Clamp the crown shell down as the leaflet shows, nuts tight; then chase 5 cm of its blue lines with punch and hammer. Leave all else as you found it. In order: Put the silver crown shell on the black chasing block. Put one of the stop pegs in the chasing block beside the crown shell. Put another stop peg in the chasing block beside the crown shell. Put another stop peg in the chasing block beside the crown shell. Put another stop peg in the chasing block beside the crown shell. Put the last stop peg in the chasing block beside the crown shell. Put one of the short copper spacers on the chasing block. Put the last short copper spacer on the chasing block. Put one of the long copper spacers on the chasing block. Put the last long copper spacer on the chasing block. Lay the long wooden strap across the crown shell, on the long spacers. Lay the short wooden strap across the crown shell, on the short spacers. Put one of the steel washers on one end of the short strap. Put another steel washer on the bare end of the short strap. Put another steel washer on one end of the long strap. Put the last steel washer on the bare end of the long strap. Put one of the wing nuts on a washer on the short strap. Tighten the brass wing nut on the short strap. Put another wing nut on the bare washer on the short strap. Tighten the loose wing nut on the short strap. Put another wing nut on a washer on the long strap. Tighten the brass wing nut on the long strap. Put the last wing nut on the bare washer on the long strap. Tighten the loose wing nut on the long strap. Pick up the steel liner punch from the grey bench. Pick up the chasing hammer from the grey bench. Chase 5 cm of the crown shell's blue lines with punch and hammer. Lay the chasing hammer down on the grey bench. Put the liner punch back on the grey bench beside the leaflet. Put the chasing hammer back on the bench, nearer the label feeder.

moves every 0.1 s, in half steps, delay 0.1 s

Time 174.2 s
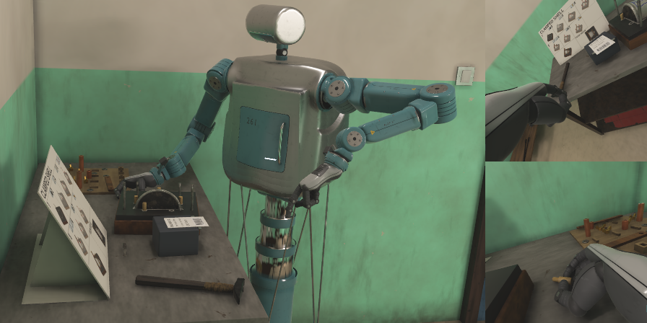C515 R412672748473558423405499532001t518534606i519556608m506544568e470624842 L555635639500600500583500555000t533422595i529390621m505460564e641561672

hold
Rm501500497
R501502498
hold
hold
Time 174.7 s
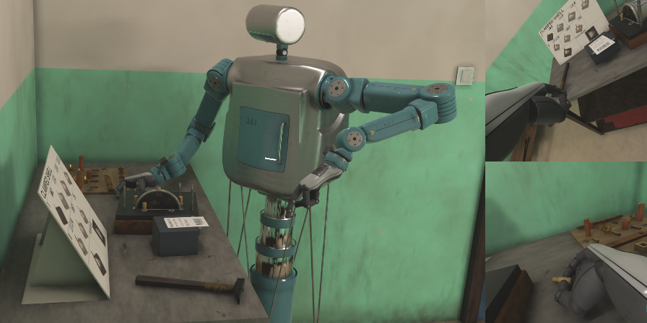C515 R412672748473558423405499532001t518534606i519556608m506545565e470624842 L555635639500600500583500555000t533422595i529390621m505460564e641561672

hold
Ri500497499m499498499
hold
hold
R500502500
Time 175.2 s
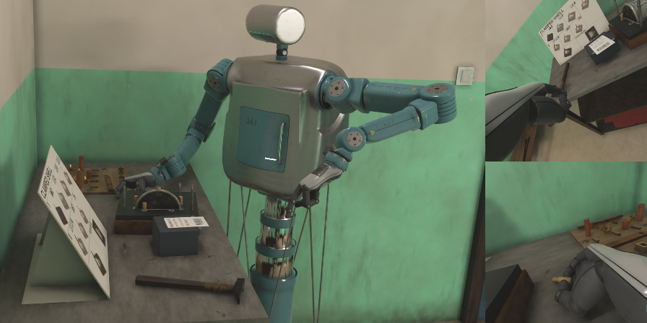C515 R413672748473558423405499532000t518535606i519557608m506543563e470624842 L555635639500600500583500555000t533422595i529390621m505460564e641561672

Ri501496498
Ri501497498
hold
hold
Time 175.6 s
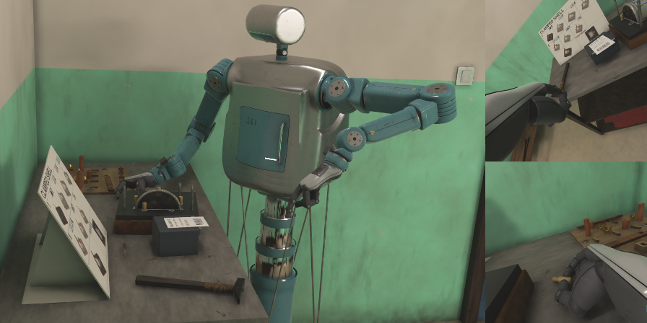C515 R413672748473558423405499532000t518535606i519557608m506543563e470624842 L555635639500600500583500555000t533422595i529390621m505460564e641561672

hold
R500482500
R500460500
R499434496503498499500
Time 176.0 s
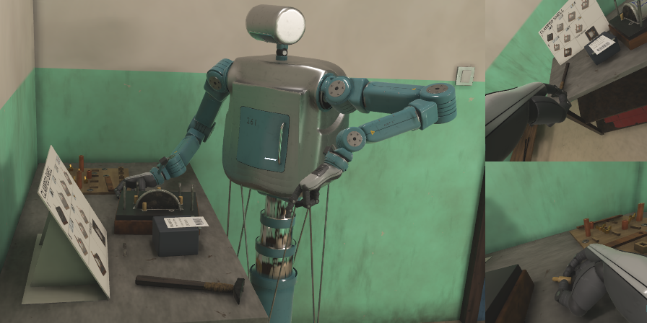C515 R413671748473558423405500532000t518535606i520557608m506543563e470624843 L555635639500600500583500555000t533422595i529390621m505460564e641561672

R498416489506498500500e451468513
R495408473513492500500
R493412459522488499500
R492428451528484499500
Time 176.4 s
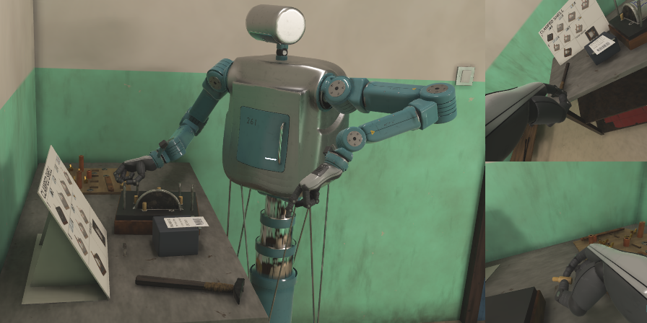C515 R412654745475562425405498530000t518535606i520557608m506543563e460618844 L555635639500600500583500555000t533422595i529390621m505460564e641561672

R494446445530482498500
R492454444530482498500e428492433
R492456444530482498500
R492456444530480500500
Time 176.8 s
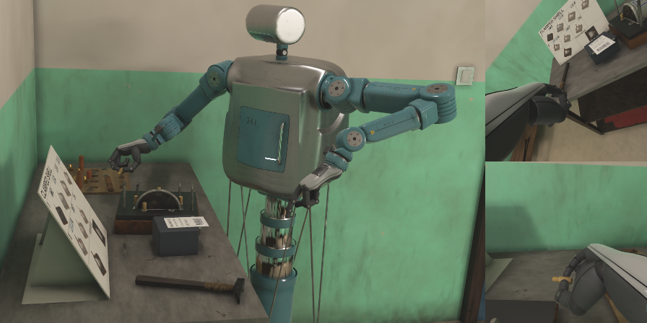C515 R411642734485577438402494517000t518535606i520557608m506543563e445616833 L555635639500600500583500555000t533422595i529390621m505460564e641561672

R493456442530480498500
R491456442530482498500
R493456442530482498500
R493456442530482500500
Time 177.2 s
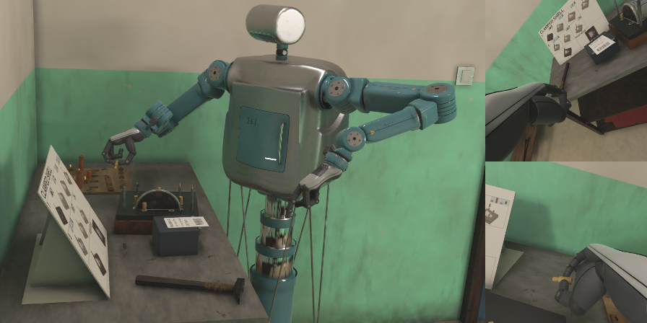C515 R410634723493589455400493502000t518535606i520557608m506543563e435616814 L555635639500600500583500555000t533422595i529390621m505460564e641561672

R493458442530482500500
R494460445530482500500
R494462449528482499500
R495470460520488498500
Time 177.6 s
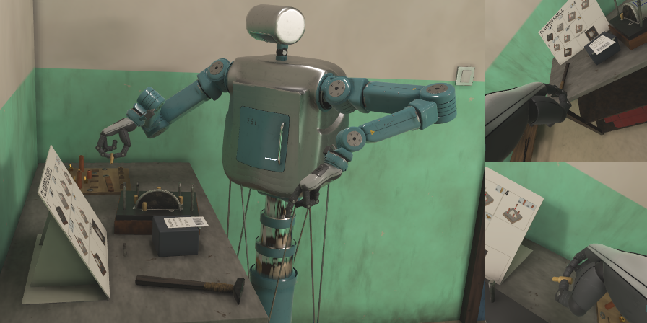C515 R409625712498597476401494487000t518535606i520557608m506543563e429611793 L555635639500600500583500555000t533422595i529390621m505460564e641561672

R497480473513492498500
R498490487
R499496496502498501500
hold
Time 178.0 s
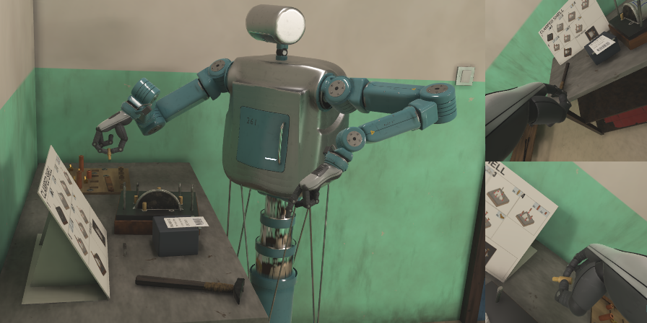C515 R408620706500599487402497480000t518535606i520557608m506543563e427607782 L555635639500600500583500555000t533422595i529390621m505460564e641561672

hold
hold
R503502497
R514504490502498501500e496494492
R527506478506494502500e498488482
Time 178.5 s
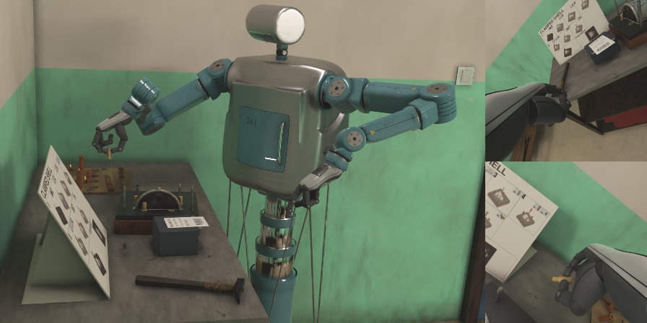C515 R408620706500599487402497480000t518535606i520557608m506543563e427607782 L555635639500600500583500555000t533422595i529390621m505460564e641561672

R541508468508490501500e500486468
R557510458510486501500e504484457
R572512453512484502500e506480447
R584510449516482503500e508470435
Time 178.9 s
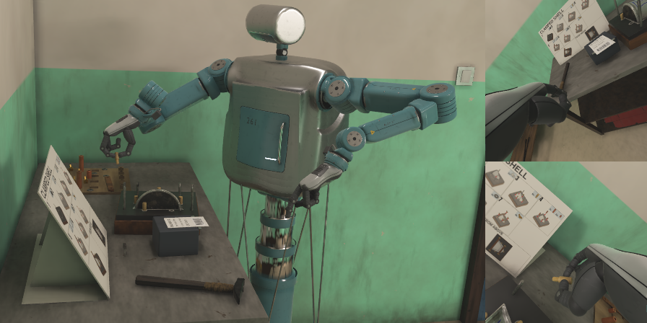C515 R415622701499600491403497474000t518535606i520557608m506543563e427604776 L555635639500600500583500555000t533422595i529390621m505460564e641561672

R594510450520480505500e513462426
R601508453521480507500e519452420
R605508460523482508500e525442416
R598506473525486509500e529432417
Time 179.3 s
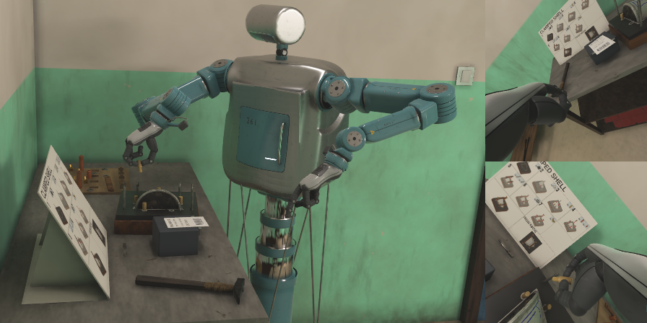C515 R436624690495600505409498459000t518535606i520557608m506543563e430596761 L555635639500600500583500555000t533422595i529390621m505460564e641561672

R584504483524490510500e531422422
R575502492526494511500e538412427
R563498503530500512500e550410430
R544492509531508513500e554414443
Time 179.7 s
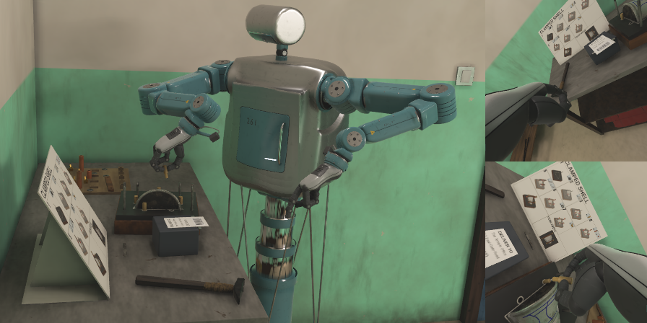C515 R455626686485596523412498452000t518535606i520557608m506543563e437580744 L555635639500600500583500555000t533422595i529390621m505460564e641562672

R523484514531512513500e551420456
R504476514528514510500e545432467
R492472512523516508500e534444480
R488472511517516506500e525458488
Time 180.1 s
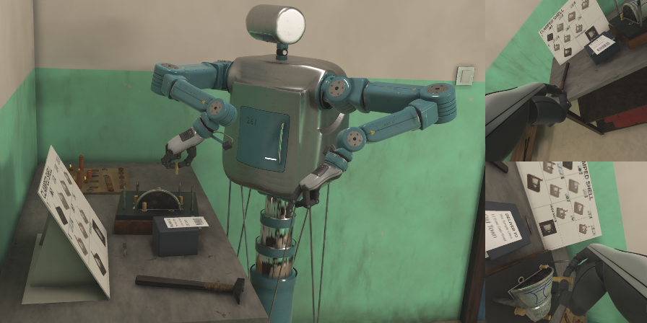C515 R460623689479588542410499457000t518535606i520557608m506543563e448563734 L555635639500600500583500555000t533422595i529390621m505460564e641562672

R489478507511512504500e517468495
R492486504508506501500e509480499
hold
hold
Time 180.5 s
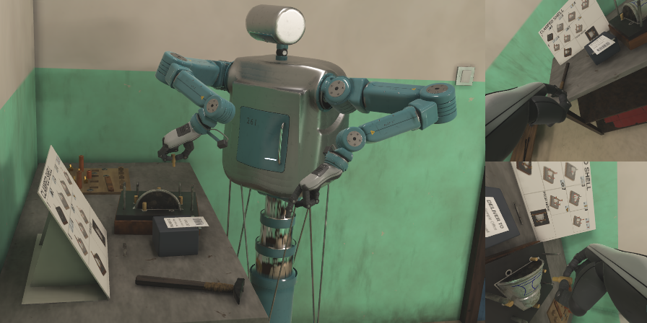C515 R458617692481582555406500467000t518535606i520557608m506543563e452556732 L555635639500600500583500555000t533422595i529390621m505460564e641561672

R500500500
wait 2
R501520498501502503500
R502546494504504508500
R503576492507504511500
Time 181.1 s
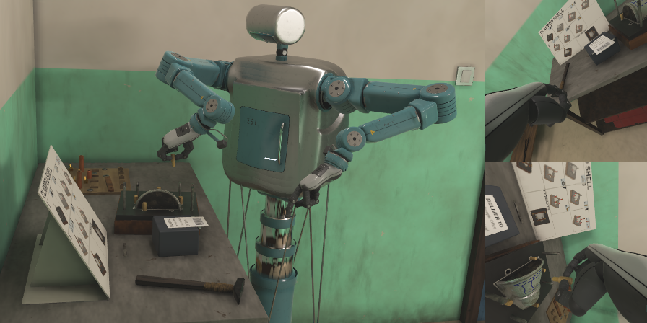C515 R458618692481581555405500467000t518535606i520557608m506543563e453557732 L555635639500600500583500555000t533422595i529390621m505460564e641561672

R503594491507504511500e534582480
R504604495506504508500e532596488
R502602501504502508500e529596497
R501580504e518576504
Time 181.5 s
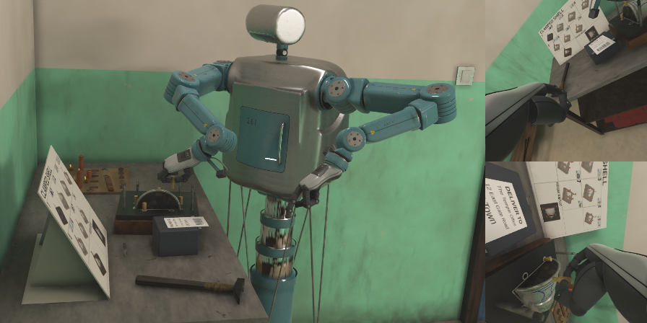C515 R458637690477577560405495471000t518535606i520557608m506543563e460573728 L555635639500600500583500555000t533422595i529390621m505460564e641562672

R501556504e510552508
R499530502e504526506
Re499510504
hold
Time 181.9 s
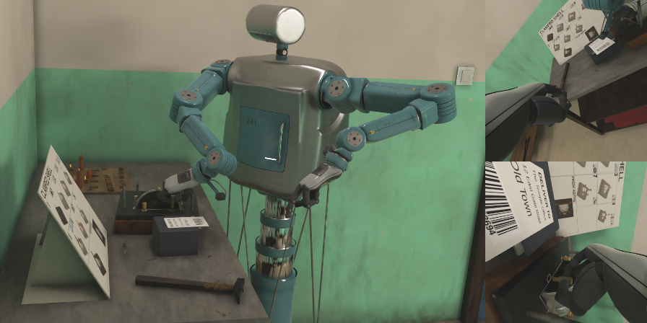C515 R458649691476576561405493471000t518535606i520557608m506543563e463585729 L555635639500600500583500555000t533422595i529390621m505460564e641561672

hold
hold
hold
R497504501502500501500
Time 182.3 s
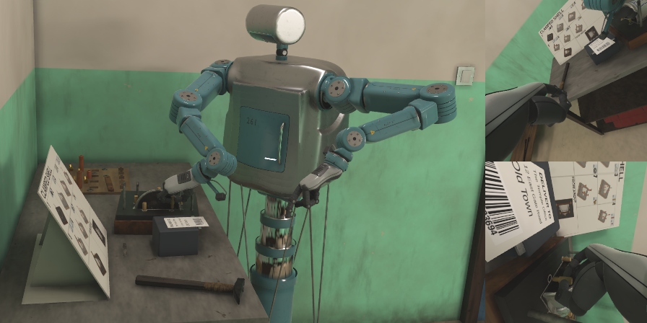C515 R458650691475576560405493470000t518535606i520557608m506543563e463585729 L555635639500600500583500555000t533422595i529390621m505460564e641561672

R497506501
R499508502501500503500
R500506500501500503500
R500504500
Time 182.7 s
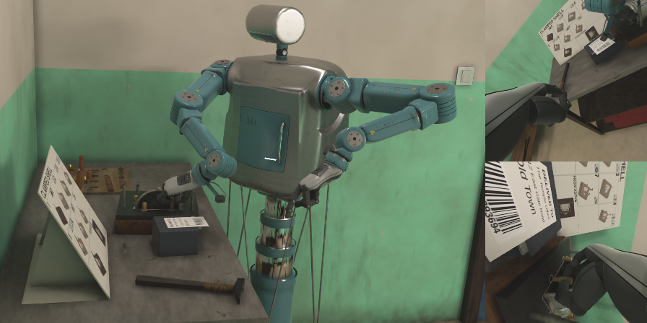C515 R458651691475575561405492470000t518535606i520557608m506543563e464586729 L555635639500600500583500555000t533422595i529390621m505460564e641561672

R500504500
R500506500
hold
R500504500
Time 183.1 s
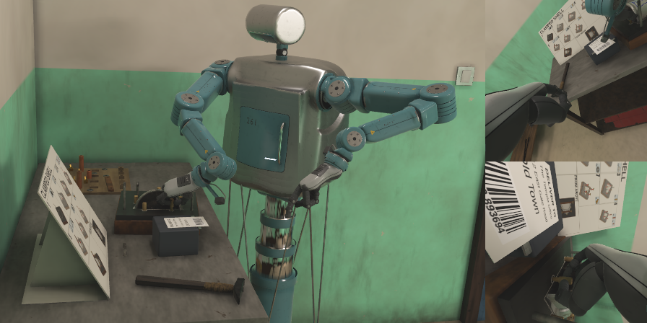C515 R458652691474575562405492470000t518535606i520557608m506543563e464587729 L555635639500600500583500555000t533422595i529390621m505460564e641561672

R500506500e501512503
R500508500e503514503
R500508500e503512503
R500510500e504512501
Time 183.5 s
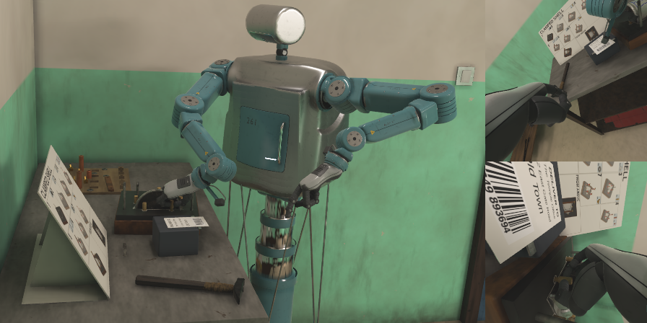C515 R458653691475575562405492470000t518535606i520557608m506543563e465589729 L555635639500600500583500555000t533422595i529390621m505460564e641561672

R500510500e504512501
R500508500e504510501
R500506500e502508501
hold
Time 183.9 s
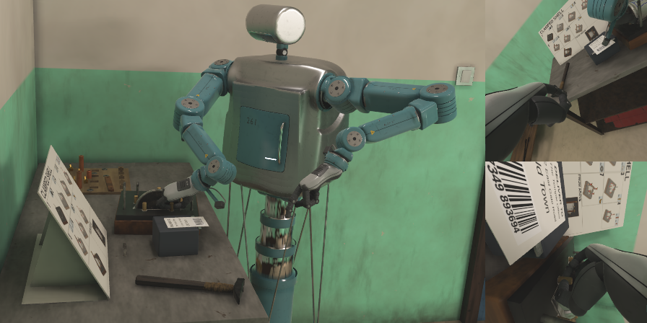C515 R458655691475575562405492470000t518535606i520557608m506543563e465591730 L555635639500600500583500555000t533422595i529390621m505460564e641561672

R500502500
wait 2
Rt500502499i500498499
Rt500499500i500499500
Ri500501500
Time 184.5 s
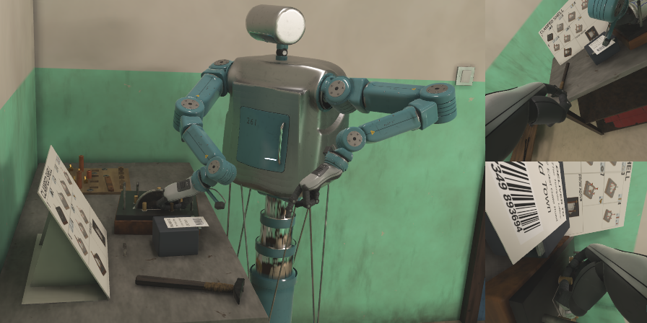C515 R458655691474575561405492470000t518535606i519557608m506543563e465591730 L555635639500600500583500555000t533422595i529390621m505460564e641561672

Rt500498500i500502500
Rt500497501i500503500
Rt500496501i499506500m500500502
Rt500496501i499506500m500500506
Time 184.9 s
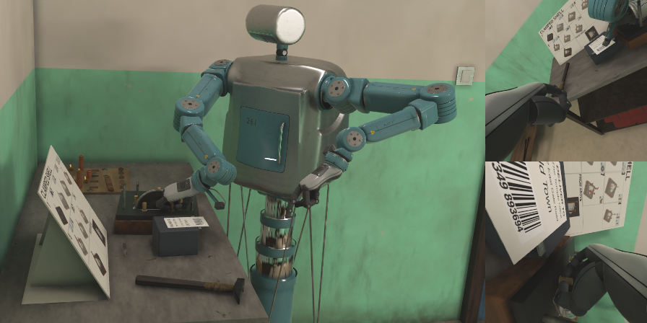C515 R458655691475575561405492470004t518532606i519560608m506543563e465591730 L555635639500600500583500555000t533422595i529390621m505460564e641561672

Rt500497500m500501508
Ri499502500m501500506
Rm501501505
hold
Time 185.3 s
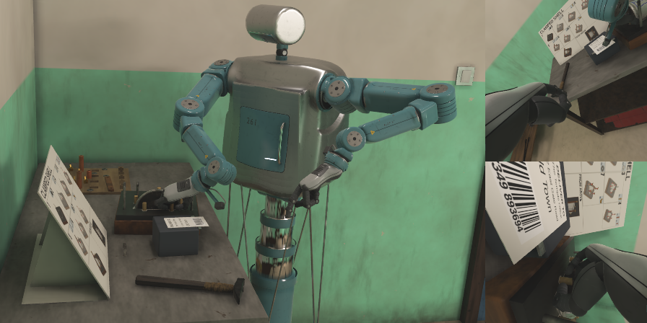C515 R458655691475575562405492470010t518529607i518565608m506543571e465591730 L555635639500600500583500555000t533422595i529390621m505460564e641561672

hold
R501500498
R500500494
R500500494
hold
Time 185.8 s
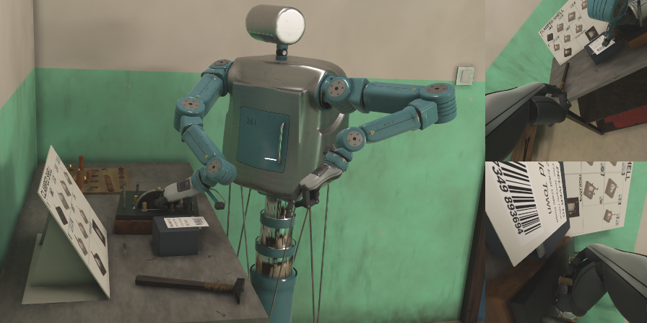C515 R458655691475575561405492470011t518529606i518565608m507544574e466591729 L555635639500600500583500555000t533422595i529390621m505460564e641561672

hold
R501482498m500500501
R501462498e487466493
R501448498494492494500e460446499
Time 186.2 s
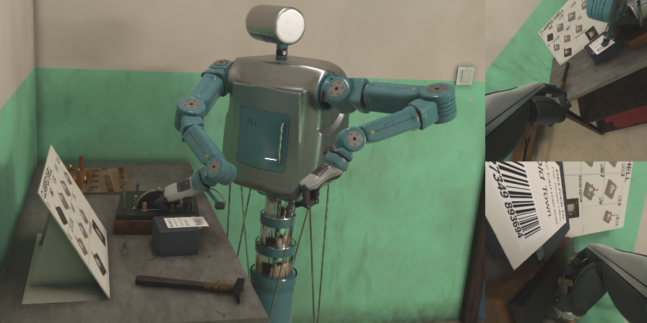C515 R458654690474575561405492470011t518529606i518565608m507544574e466591729 L555635639500600500583500555000t533422595i529390621m505460564e641561672

R499444502489482490500e439442511
R499444504484478486500e428452524
R497444508482476485500e431450529
R493448513482476485500e431440535
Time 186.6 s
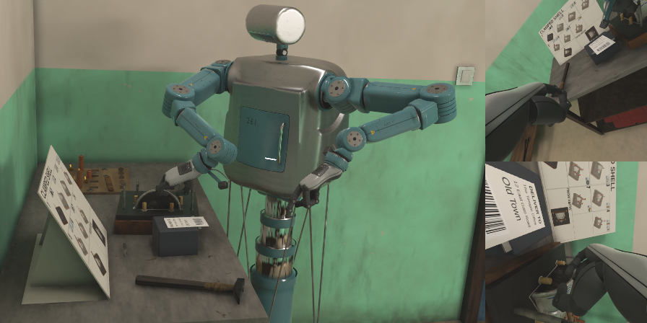C515 R458644690473579555408494462011t518529606i518565608m507544574e455580731 L555635639500600500583500555000t533422595i529390621m505460564e641561672

R486452521482474485500e432434542
R476460532484474484500e428444555
R470462538484476484500e428444568
R466466543483476483500e430444579
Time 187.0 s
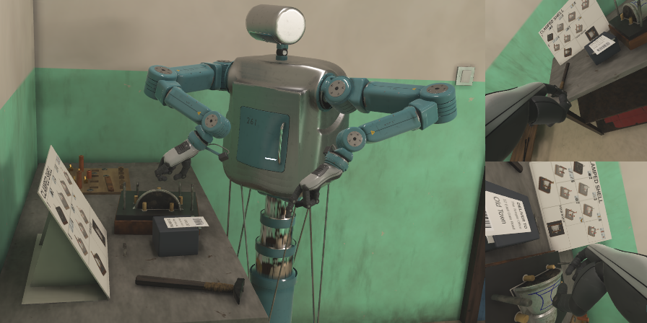C515 R456634693473589538416498446011t518529606i518565608m507544574e440567741 L555635639500600500583500555000t533422595i529390621m505460564e641561672

R465466545482474485500e432452593
R467470546484476486500
R469472540486478487500e444496601
R475478529489482490500e457504587
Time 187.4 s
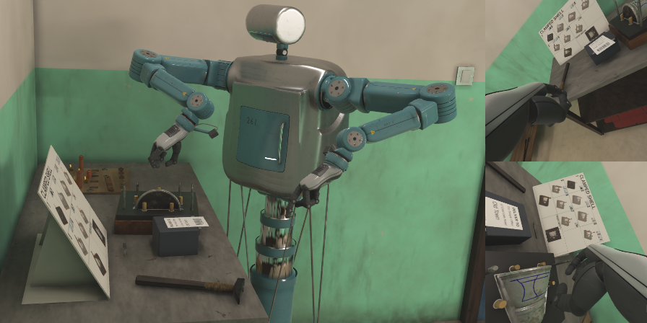C515 R448626702479596519429498430011t518529606i518565608m507544574e425558759 L555635639500600500583500555000t533422595i529390621m505460564e641561672

R482484521492488493500e474502563
Re489496532
R497498503499498497500
hold
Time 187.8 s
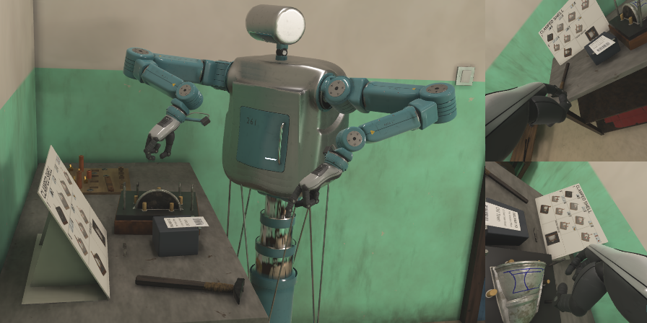C515 R444623707483598511436497423011t518529606i518565608m507544574e419558773 L555635639500600500583500555000t533422595i529390621m505460564e641561672

hold
hold
B497497496
B490488486
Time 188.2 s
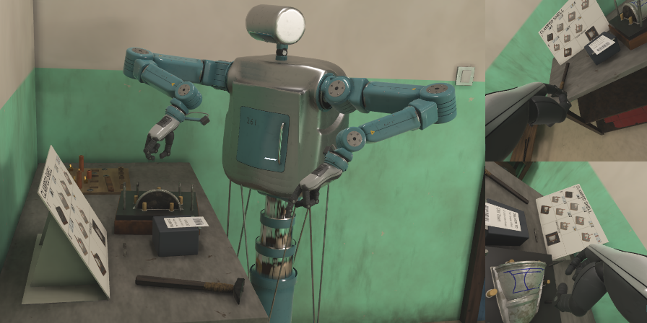C515 R444623707484598511436498423011t518529606i518565608m507544574e419558773 L555635639500600500583500555000t533422595i529390621m505460564e641561672

B483478476
R497500508 B481476473
B486483481
hold
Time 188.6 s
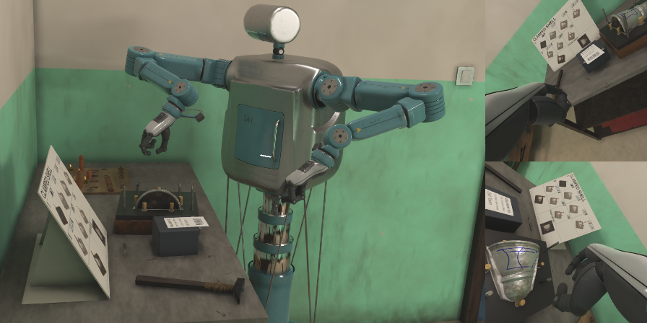C515 R439623720484598512432498427011t518529606i518565608m507544574e417558791 L547635647500600500586500551000t533422595i529390621m505460564e633561676

hold
hold
hold
hold
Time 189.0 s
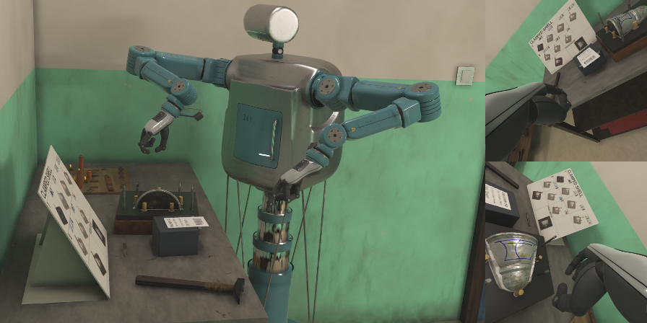C515 R438623725485598512431498428011t518529606i518565608m507544574e417558794 L544635650500600500587500549000t533422595i529390621m505460564e631561677

hold
hold
Rt500500501i500501501
Rt500494508i499508509m499501509
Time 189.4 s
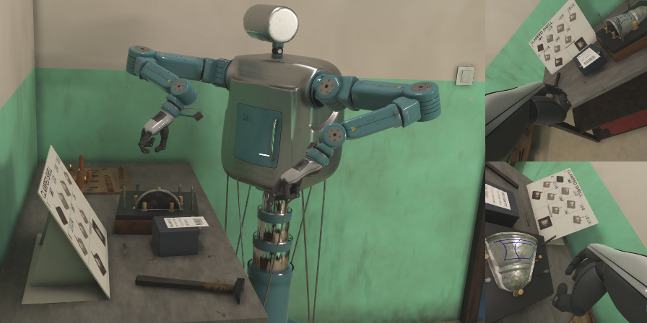C515 R438623726485598512431498428011t518529606i518565608m507544574e417558794 L543635650500600500587500549000t533422595i529390621m505460564e631561677

Rt501481516i500523516m498512532
Rt499469516i502530514m498533546
Rt498471508i504529505m499554537
Rt498478501i504516500m500548518
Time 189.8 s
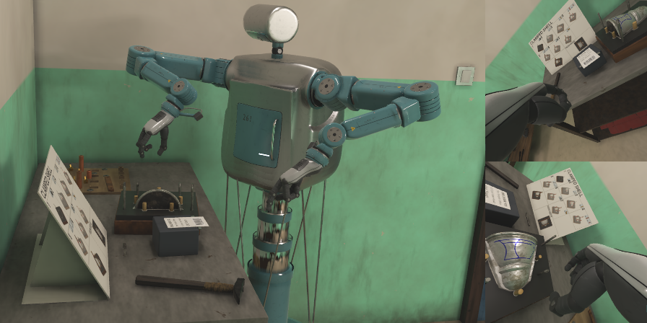C515 R437623726485598512431498428047t518510623i517589625m505555608e417558794 L543635650500600500587500549000t533422595i529390621m505460564e631561677

Rt498489498i502507499m500530503
Rm500513499
hold
hold
